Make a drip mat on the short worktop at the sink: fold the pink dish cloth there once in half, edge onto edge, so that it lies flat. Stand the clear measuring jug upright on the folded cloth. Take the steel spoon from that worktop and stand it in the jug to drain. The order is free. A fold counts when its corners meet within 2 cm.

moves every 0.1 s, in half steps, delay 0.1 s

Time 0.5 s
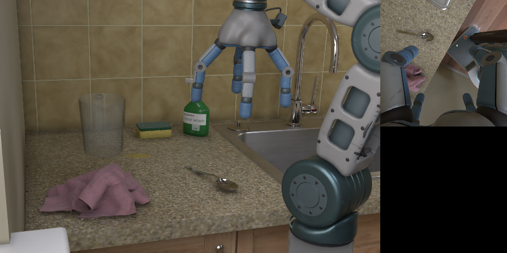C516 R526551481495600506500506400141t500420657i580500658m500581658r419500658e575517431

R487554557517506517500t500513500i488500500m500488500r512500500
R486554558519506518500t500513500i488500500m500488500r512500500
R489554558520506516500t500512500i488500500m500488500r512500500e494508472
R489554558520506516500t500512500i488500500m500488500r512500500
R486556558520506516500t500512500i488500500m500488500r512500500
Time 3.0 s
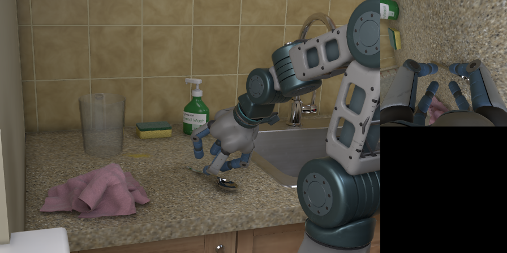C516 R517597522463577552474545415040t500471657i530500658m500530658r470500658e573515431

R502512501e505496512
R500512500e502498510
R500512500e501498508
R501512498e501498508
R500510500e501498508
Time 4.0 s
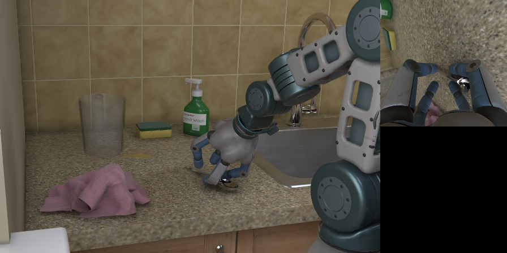C516 R517602522463576553473546415039t500471657i529500657m500529657r470500658e574513437

R500498500
Ri502500500m500502500
Ri501500500m500501500
hold
hold
R501500498t500504500i495500500m500495500r506500500
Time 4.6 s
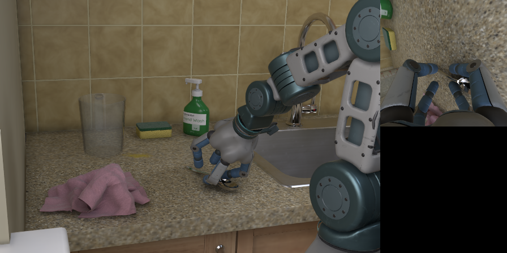C516 R517602522463577552474545415040t500471657i529500657m500529657r470500658e574514437

R503502497
R501502496t500505500i495500500m500495500r506500500
R501502496t500505500i495500500m500495500r506500500e507498504
R503502497t500504500i495500500m500495500r506500500e509498505
R505504497t500505500i495500500m500495500r506500500e506500502
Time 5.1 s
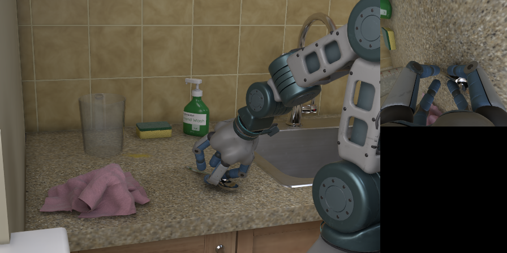C516 R517603521463577552474545415027t500477657i523500657m500523657r478500658e575513436

Rt500505500i495500500m500495500r506500500
R500502497t500505500i495500500m500495500r506500500
R500502497t500505500i495500500m500495500r506500500
R503502497t500505500i495500500m500495500r506500500
R501502498t500505500i495500500m500495500r506500500
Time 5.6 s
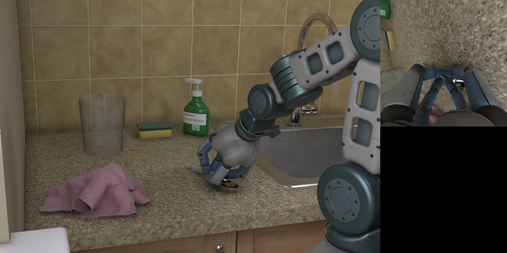C516 R518603520463577552474545415013t500484657i516500658m500516658r487500658e576513437

R501502498t500505500i500500499m500499500r506500500
Rt500505500i500500499m500500499r506500499
Rt500506500r505500499
Rt500507499r503500498
Rt500504497i495500498m500494498r508500496
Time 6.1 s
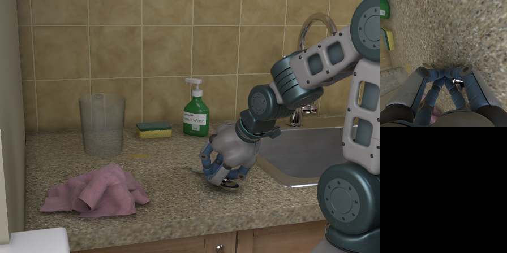C516 R518603520463577552474545415008t500489659i516500657m500516658r490500659e576513436

Rm500493498
Rt500506495i489500495m500488495r514500493
Rt500510494i485500492m500484492r518500489
Rt500511494i484500492m500484491r519500489
Rt500510495i486500493m500485492
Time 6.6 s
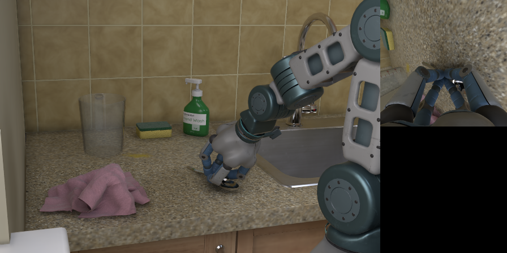C516 R518604520463577552474545415004t500490657i513500657m500513657r491500659e576513437

Rr518500490
hold
R500498500
R500490500e498490499
R500474500e498474499
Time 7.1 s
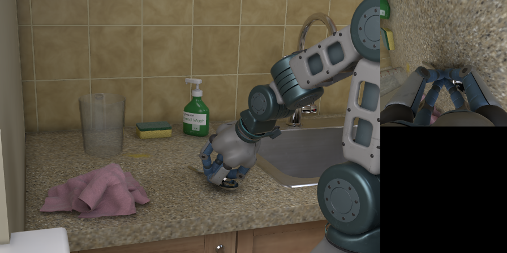C516 R518603520463577552474545415004t500490657i513500657m500513657r491500659e576513436

R500458500e501460498
R500448500e503456497
R500448500e504456495
R498454499t500510494i486500492m500484491r519500489e501458498
R498462499t500512493i484500491m500482490r521500487e499458502
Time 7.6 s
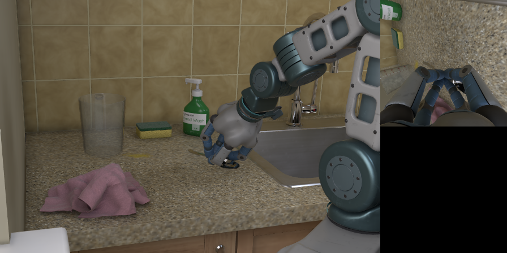C516 R518591520463577552474545415004t500490657i513500657m500513657r491500659e576504435

R500474500t500513492i482500489m500481488r523500485e494460508
Ri483500489m500482489
hold
Ri483500490
Ri484500490
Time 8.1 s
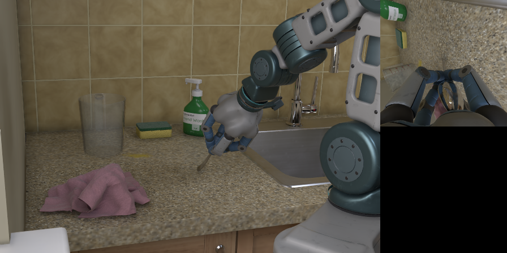C516 R518587520463577552474545415000t500493655i511500655m500511656r494500657e575497437

hold
hold
Rr521500486
hold
Ri484500491
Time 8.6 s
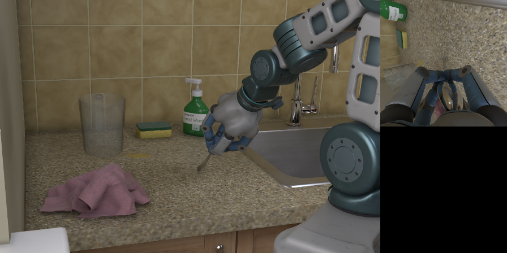C516 R518587520463577552474545415000t500493655i511500655m500511656r494500657e576497436

Rm500481488
hold
hold
R496488502499504502500
R489476504496510505500i485500491
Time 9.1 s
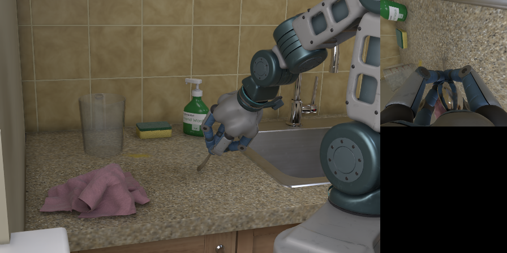C516 R518587520463577552473545415000t500493655i511500656m500511656r494500657e576497436

R482462509492518509500m500481488
R478450511489524514500e506500499
R473442514489528517500
R470440514489530517500
R462442518489530517500
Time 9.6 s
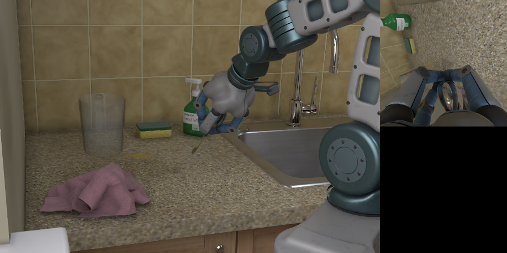C516 R513575523465577553452534419000t500493655i510500655m500512657r493500658e576497436

R459446521486530517500
R458450523486530517500
R453452523489530517500
R450454523489530517500
R450454523489530517500
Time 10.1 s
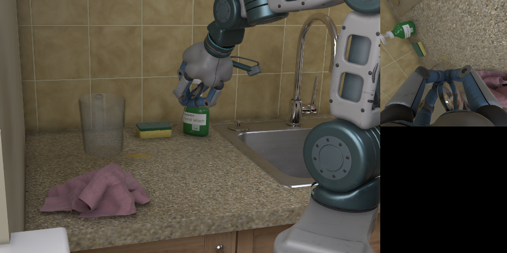C516 R501561529468578554428516433000t500492655i511500655m500511656r492500659e570497440

R450454526489532517500
R450456526489532517500m500482489
R450456526488530518500i483500490
R451458525488530518500
R448462525487530515500
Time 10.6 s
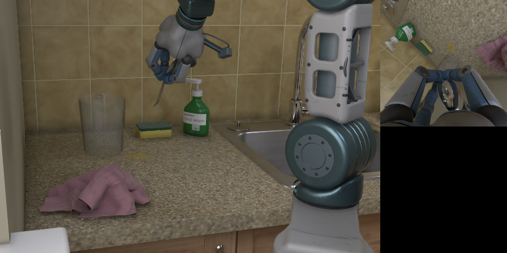C516 R488549535470579553410496456000t500492656i511500656m500511656r491500659e558497448

R444466527489530517500t500500501i498500499m500497499r509500496
R443472528489530517500t500505498i490500495m500490495r516500491
R443478528489530517500t500510494i483500490m500482490r524500485
R440484529489530517500t500511493i481500489m500481489r526500484
R438490532489530517500t500512493
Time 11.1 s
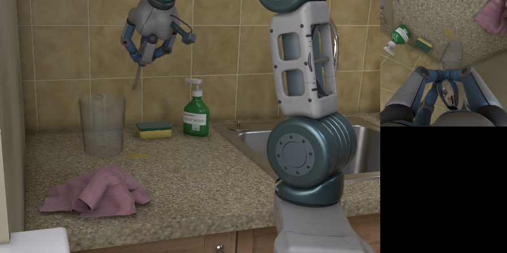C516 R474542543473581552404478483001t500491656i511500656m500511656r491500659e542498457

R438494532488532518500m500482489
R438496532488532518500r525500484
R442502530489530517500
R450510529491526514500
R462526528491516508500
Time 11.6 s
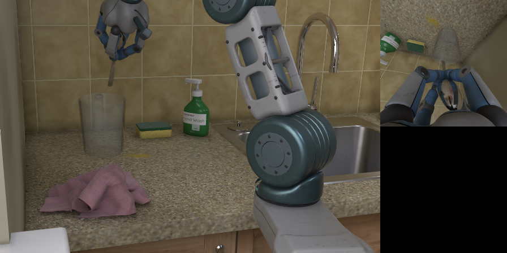C516 R458542551475583550408464514000t500491656i511500656m500511656r491500659e522504466

R470542527492508501500
R480554528490502497500
R485558524491500495500
R490550518493500496500t500509495i485500491m500485491r522500486
R493536512494500498500t500507496i488500493m500488493r519500488e491522521
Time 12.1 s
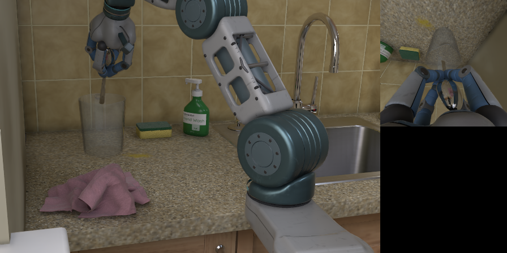C516 R452554558478587543409466522000t500491656i511500656m500511656r491500659e511511475

R498520506e497516513
hold
Rt500508496m500487493
hold
R499502502
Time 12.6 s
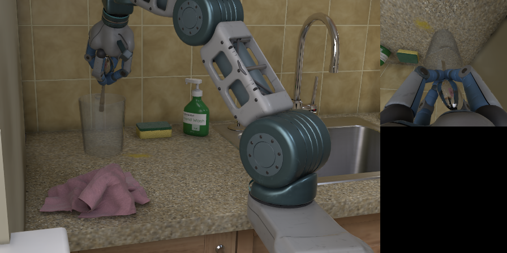C516 R451558559479588542409467523001t500491656i511500656m500511656r491500659e510515478

R498510506498498499500
R495522512497498497500
R493532518495496496500
R492536519494496498500
R492536519494496498500
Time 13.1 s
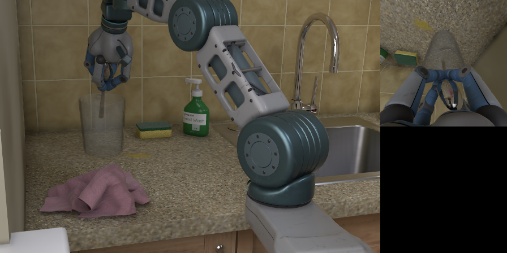C516 R450563561480590539407470522001t500491656i511500656m500511656r491500659e508517481

R494536521494498498500
R491536521493498496500
R492536519493496496500
R493532518
R496526515497498497500t500506497i491500495m500490495r515500492
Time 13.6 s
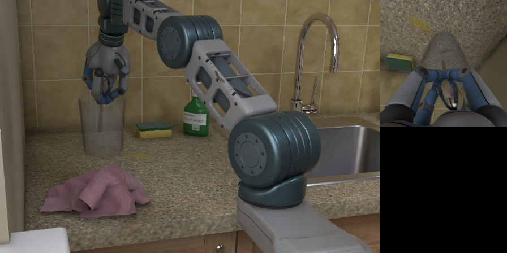C516 R448573567481593532406474521001t500491656i511500656m500511656r491500659e502527488

R496514507t500502499i497500498m500497498r505500497
R496506502t500499500i501500500m500501500r499500500
Rt500497500i503500500m500503500r497500500
Rm500501500
Rt500498500m500501500r496500499
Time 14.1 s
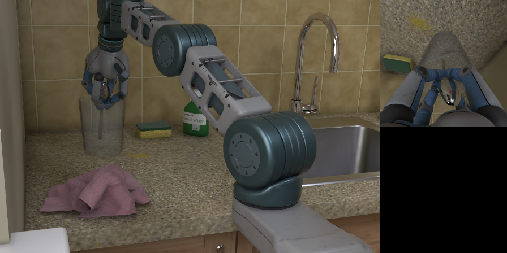C516 R448576568482593531406475521006t500488656i514500657m500513657r487500660e500531490

Ri499500500r496500499
hold
R500498500
R500496500
R498494499
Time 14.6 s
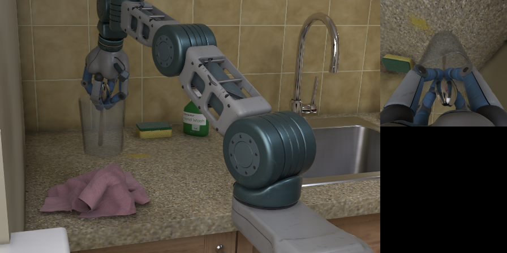C516 R448576568482593531406475521008t500487656i515500657m500514657r483500659e500531490

hold
Ri498500499
hold
hold
hold
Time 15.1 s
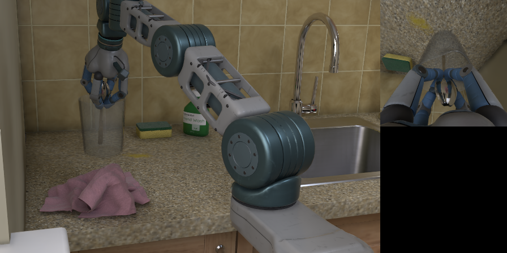C516 R447575568482593531406475521008t500487656i514500657m500514657r483500659e499531490

hold
hold
R500498500t500498500i501500499m500502500r498500500
R498496499t500494500i506500499m500506500r493500499
R495490496t500493500i509500500m500507500r494500499
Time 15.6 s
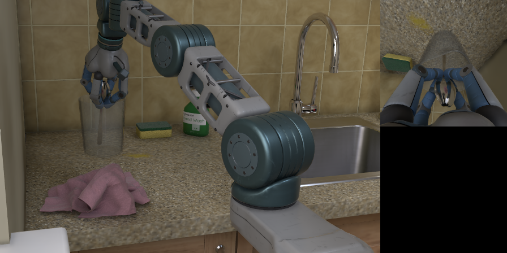C516 R447575568482593531406475521010t500486656i514500656m500515657r482500659e499531490

R494484495502502501500t500494501i510500501m500506501
R489480491503502503500t500494501m500506501r496500500
R486480489t500494500i505500501m500506500r496500499
R483480486502500501500t500496500i502500501r497500500
R479482485503500500500t500497500i502500501m500504500r497500500
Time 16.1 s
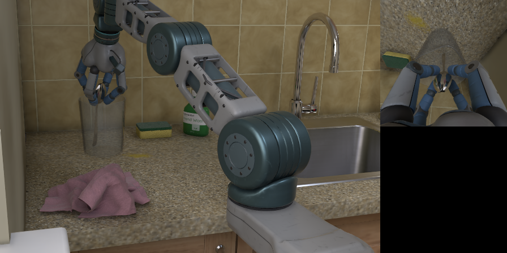C516 R445571566481593533406473522030t500475657i525500657m500524657r475500658e497530488

R481480485504500501500
R481478482503500503500t500497500i502500500m500503500r497500500
R490476484503500503500t500498500r498500500
R491472482504500501500t500498500i503500500m500502500r498500500
R497468482506500502500i502500500
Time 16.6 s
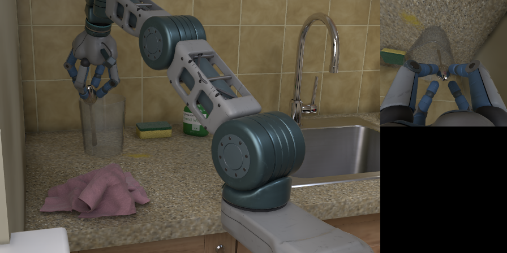C516 R440565562480591535406471520037t500472657i528500658m500528657r472500658e494527484

R502466481t500499500m500501500
R517466483502500501500
R516472480
R511482486
hold
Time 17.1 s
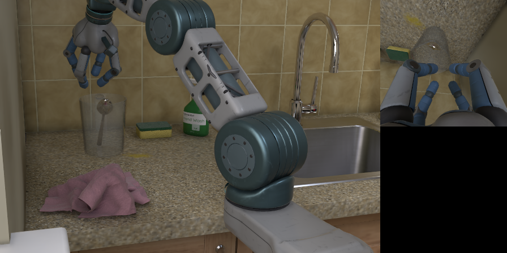C516 R442556557478590538407469520040t500471657i530500658m500529657r471500658e498519479

hold
hold
hold
R509502486496500499500t500512500i488500500m500488500r512500500
R517506473491502498500e523490498
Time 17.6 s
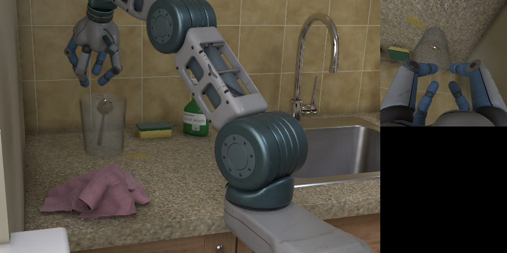C516 R443556557479590537407470520039t500471657i529500658m500529657r471500658e498518479

R532508454485504496500t500502499i496500498m500497499r504500498
R541512441478504492500t500506497i489500495m500490496r511500495
R548516428472506490500t500503499i495500498m500496498r505500498
R551522423469506490500t500509498i488500496m500488496r512500496
R551540428472508490500t500511496i485500493m500485493r515500493
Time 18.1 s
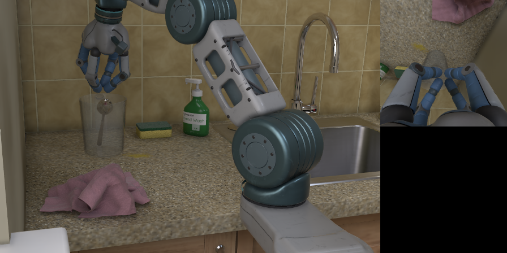C516 R452560542485596522406479528014t500483656i515500655m500516655r485500655e507514476

R549556437476510488500t500511495i484500492m500484492r516500492
R537574445477512487500t500495503i507500504m500507504r493500504e537540515
R530582454482512488500t500494503m500506504e524558515
R525582466486510489500e517572511
R517574476489508491500
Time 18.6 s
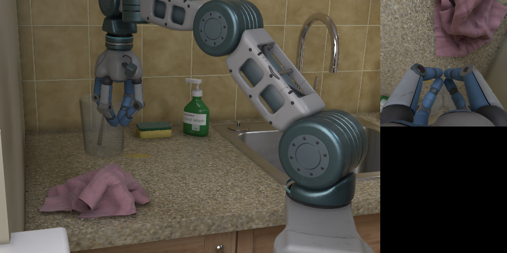C516 R463577527497600504408495540013t500483657i515500656m500516657r485500656e519519477

R511568483491504495500
R507564488m500501500
R506560492
R502556491500500500500
R501548496
